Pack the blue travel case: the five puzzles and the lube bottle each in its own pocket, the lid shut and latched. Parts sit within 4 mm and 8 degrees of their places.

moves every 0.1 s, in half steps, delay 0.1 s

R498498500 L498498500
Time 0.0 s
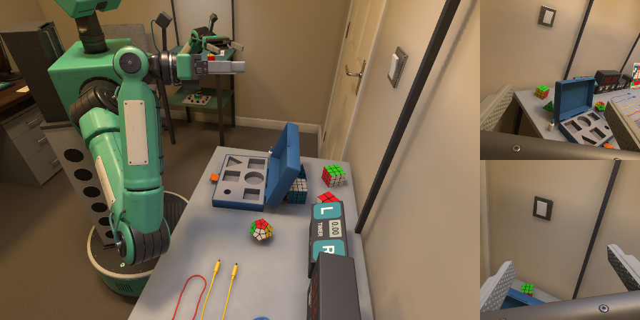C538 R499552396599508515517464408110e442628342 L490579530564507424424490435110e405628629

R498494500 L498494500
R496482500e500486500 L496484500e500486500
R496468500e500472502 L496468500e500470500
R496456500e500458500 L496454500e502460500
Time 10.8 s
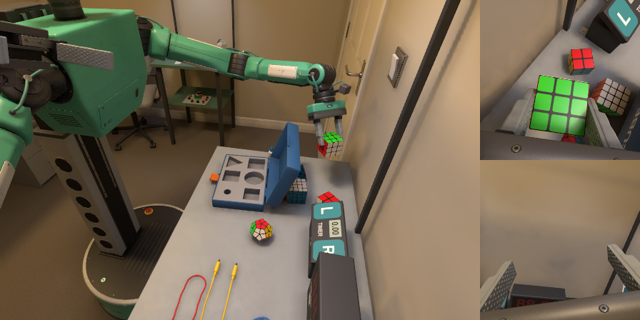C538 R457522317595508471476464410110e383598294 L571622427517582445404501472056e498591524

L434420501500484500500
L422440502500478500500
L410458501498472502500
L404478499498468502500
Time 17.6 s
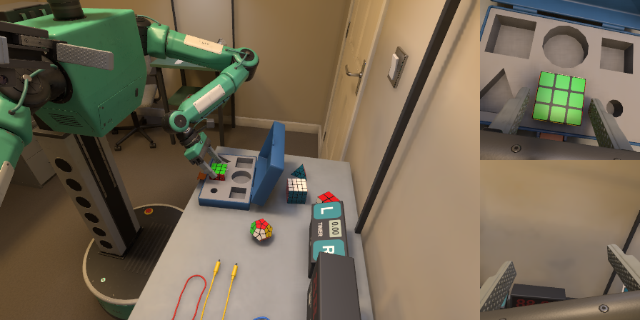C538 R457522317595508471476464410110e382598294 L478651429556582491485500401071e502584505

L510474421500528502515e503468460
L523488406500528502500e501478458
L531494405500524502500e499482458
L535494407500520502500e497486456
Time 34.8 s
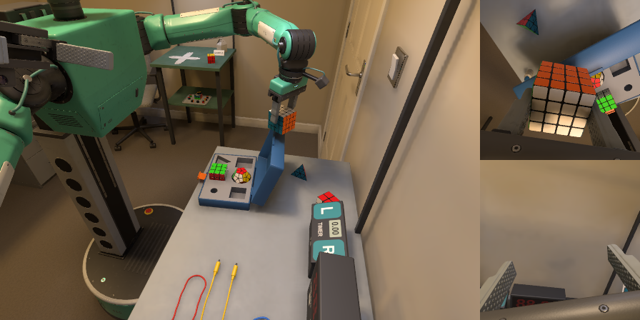C538 R457522317595508471476464410110e382598294 L529602432491599510423500436060e504547514

L456502531500536500500
L456498529500536500500
L458496529500536500500
L462494529500538502500
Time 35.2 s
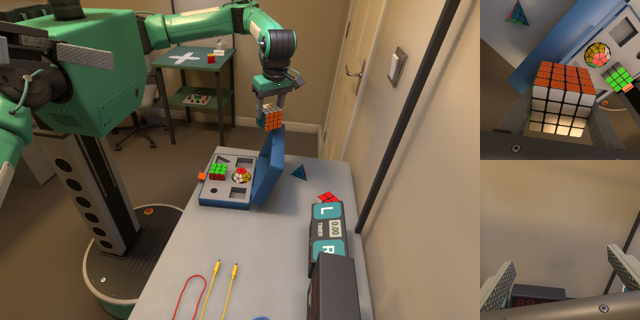C538 R457522317595508471476464410110e382598294 L520603438494599511408499460060e503547522

L462494527500538502500
L462502527500536500500
L464514525500536498500
L466544523500534500500
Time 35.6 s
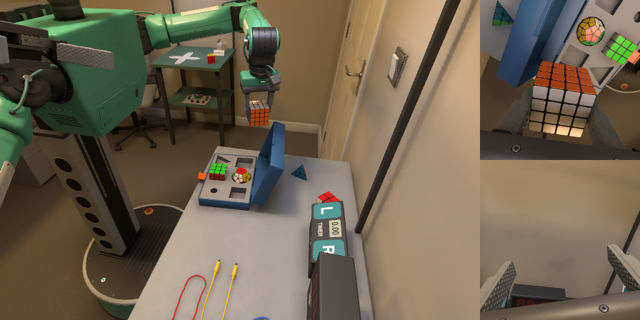C538 R457522317595508471476464410110e382598294 L512603443498599513401499487060e502547528

L467572518500530500500e499530516
L473592516500522500500
L479600510500514500500
L482604505500508500500
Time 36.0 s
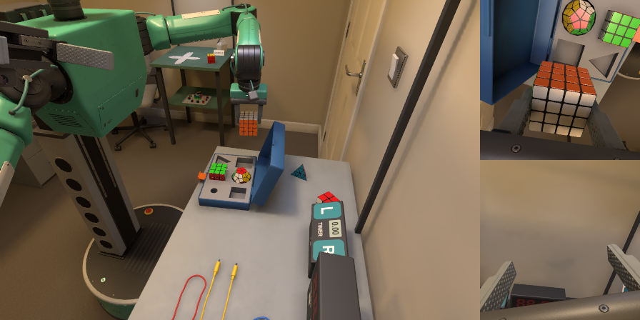C538 R457522317595508471476464410110e382598294 L506615447501599513400500507060e502554532

L486602505500506500500
L490592503
L492578503
L496554502
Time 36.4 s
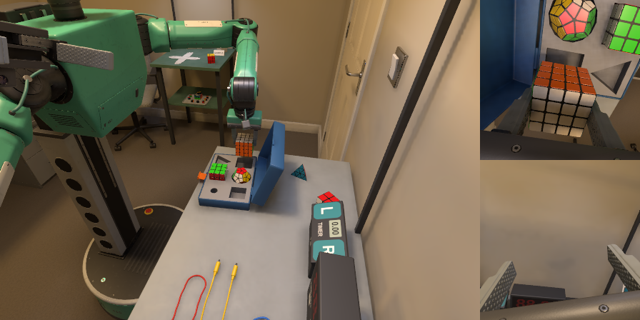C538 R457522317595508471476464410110e382598294 L503639448501599514401499514060e502566531

L498532502
L498512502
hold
hold
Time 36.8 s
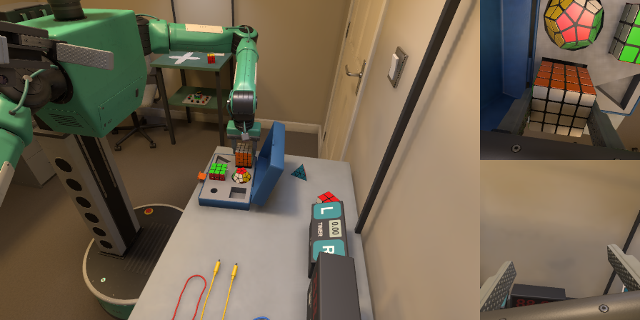C538 R457522317595508471476464410110e382598294 L502648448501599513401499514060e502570530

L498500502
L498502500
L498506500
L498508500
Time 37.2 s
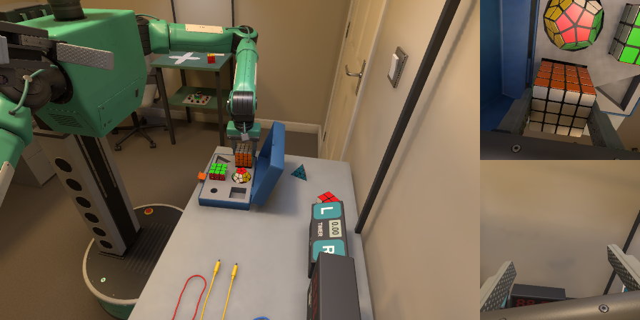C538 R457522317595508471476464410110e382598294 L502649448501599513401500514060e502571530

L498510502
L498510502
L498510502
L500508500
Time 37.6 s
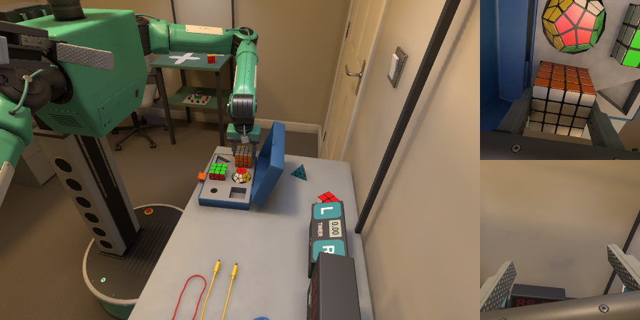C538 R457522317595508471476464410110e382598294 L502651448501599513401499514060e502572530

L500508500
L498508502
L498510502
L498510502
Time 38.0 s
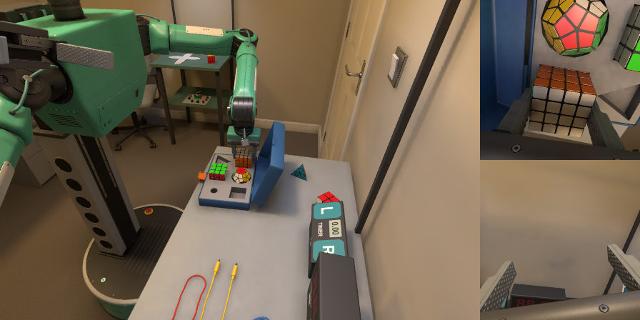C538 R457522317595508471476464410110e382598294 L502653447501599513401499514060e501573529

L498510502
L498508502
L498508502500502500510
L498504502500502500507
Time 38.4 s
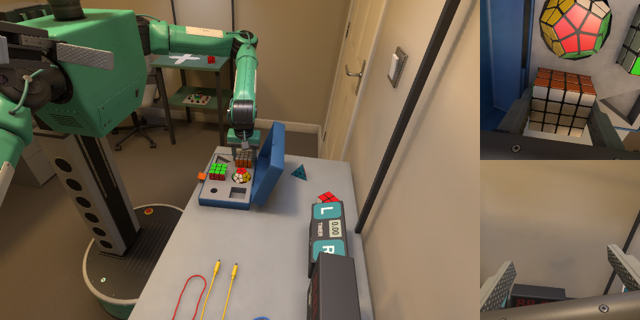C538 R457522317595508471476464410110e382598294 L502656447501599513401499514060e501575529

hold
hold
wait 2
L500486502e502488498
L500470502e502480504
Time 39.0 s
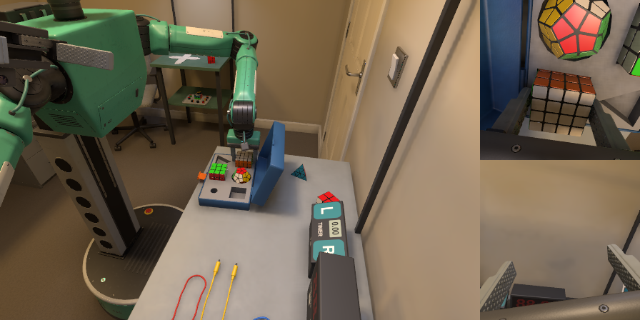C538 R457522317595508471476464410110e382598294 L502657447501599514401499515067e501575529

L500442502e503468508
L500420502500500500479e503460510
L504404500e503452510
L504396502e502444504
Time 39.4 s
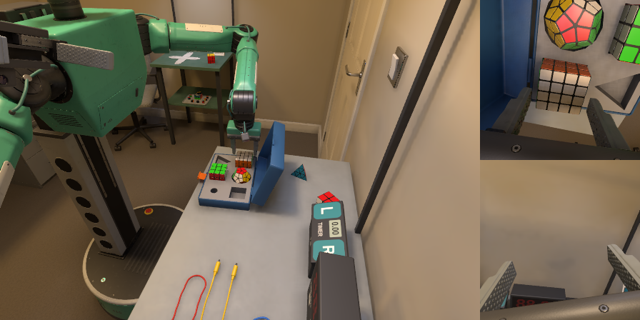C538 R457522317595508471476464410110e382598294 L503645447502599513401500515064e502568530

L508392501500498500500
L510394499
L514396499498498502500
L522400498498498502500
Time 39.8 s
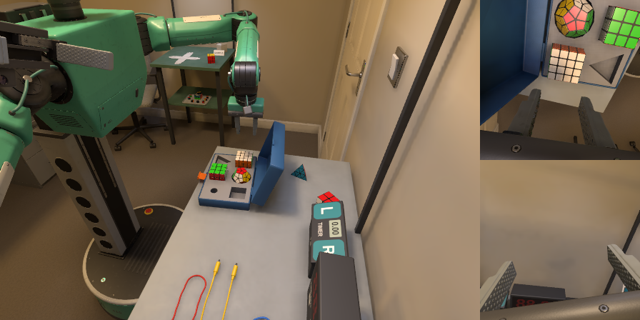C538 R457522317595508471476464410110e382598293 L504623447502599513401500514046e502557532

L542420497498496502500
L564446493496494504500
L582484492494492506500
L594514491492492507500
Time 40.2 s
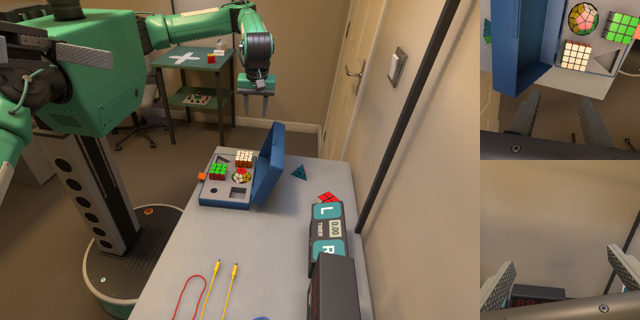C538 R457522317595508471475464410110e382598293 L513606446499599511401498511046e501549531

L598530491492494507500
L598532491494496506500
L595532489494498506500
L593536485492500507500e510520443
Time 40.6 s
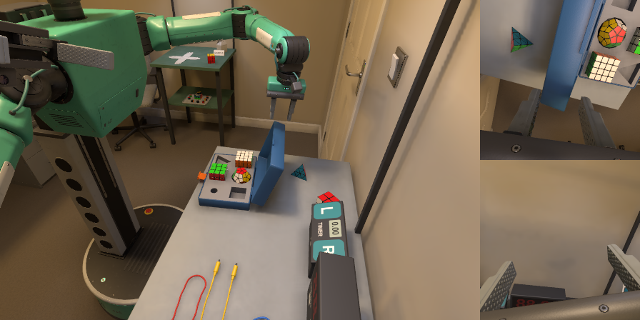C538 R457522317595508471476464410110e382598293 L534611443492599506401492506046e503554526

L581554484492502505500e510530443
L563572487494504502500
L542590493496502502500
L524598496
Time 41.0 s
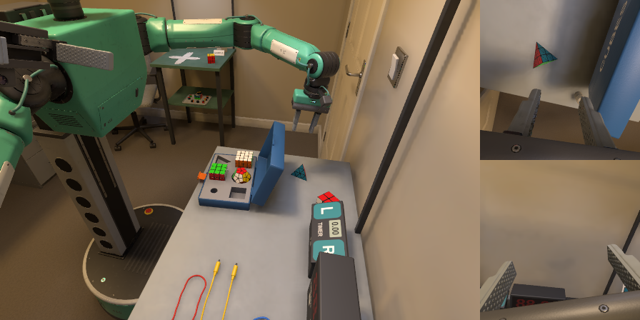C538 R457522317595508471475464410110e382598294 L550620440487599502401487507046e505561514

L508596499
L502580500
L498554502
L498532502
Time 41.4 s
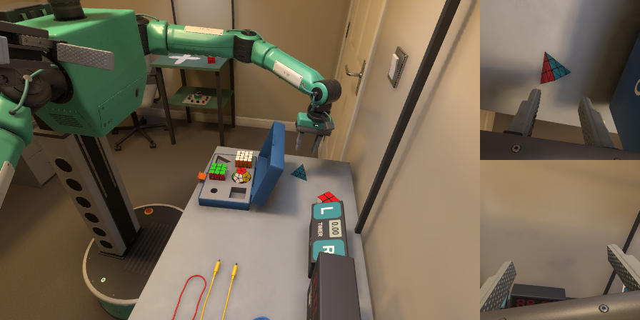C538 R457522317595508471476464410110e382598294 L555641439486599501401486508046e504571509

L498514502
hold
hold
hold
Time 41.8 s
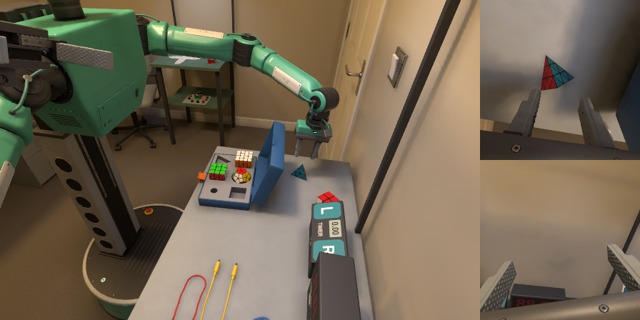C538 R457522317595508471476464410110e382598294 L555646439487599501401487508046e504573509

L498508502
L496520502
L496538502
L494550502500502502500
L494552502
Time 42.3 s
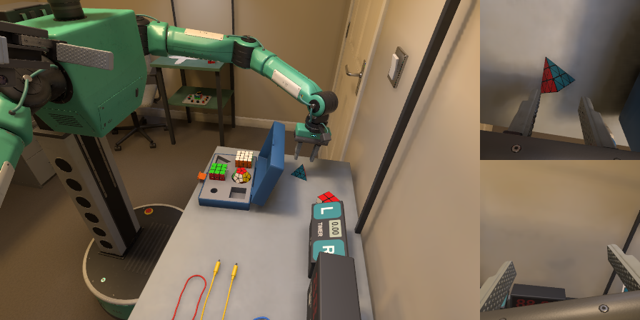C538 R457522317595508471476464410110e382598294 L555649439487599501401487508046e504575508

L496544502498500500497
L496530502
L496516502500500498497
L496506502
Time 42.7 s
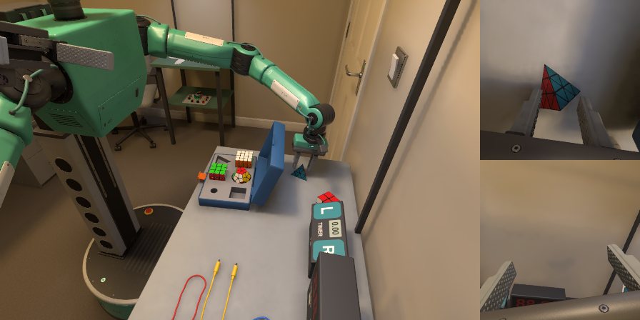C538 R457522317595508471476464410110e382598294 L554660439486599501401486509043e503581506

L498500502500500500500
hold
L498498502500500500497
hold
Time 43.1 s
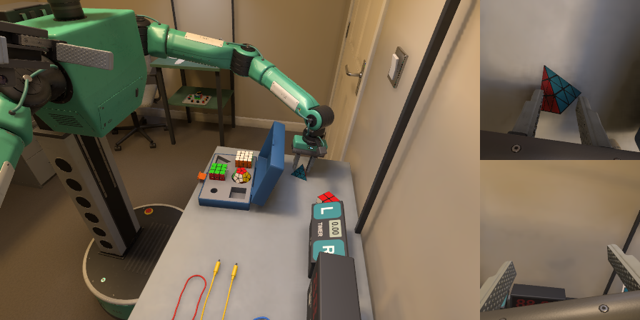C538 R457522317595508471475464410110e382598294 L554661439486599501401486509040e502581506

L498498502500500500497
hold
L498498502500500500497
hold
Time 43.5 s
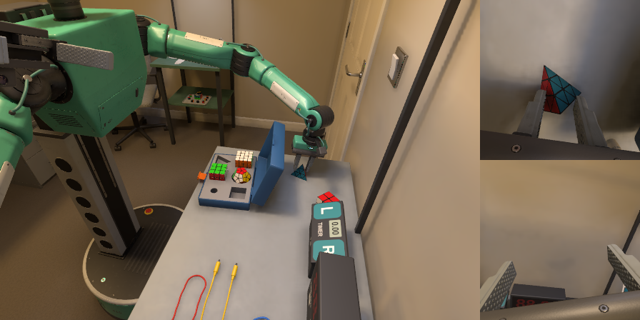C538 R457522317595508471476464410110e382598294 L554661439486599502401486509034e502581506

L498498502498500500497
hold
L498500502500500500497
hold
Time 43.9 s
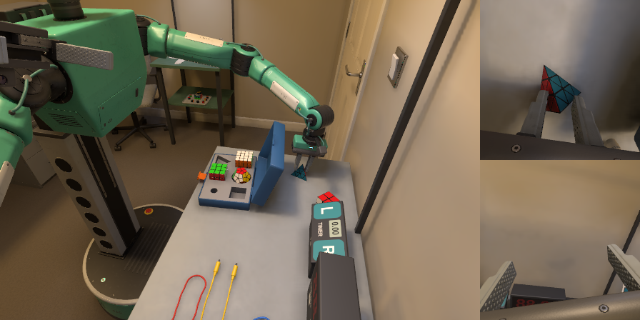C538 R457522317595508471476464410110e382598294 L554661439486599501401486509029e502581506

hold
L498498502
L498496502
hold
hold
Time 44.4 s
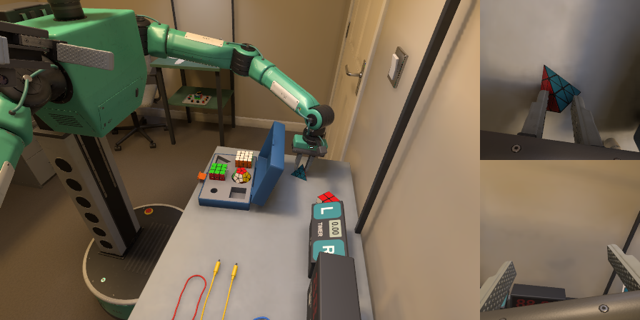C538 R457522317595508471476464410110e382598294 L554660439486599501401486509027e502581506

L498498502500500500497
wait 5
L498500504
hold
L498502502
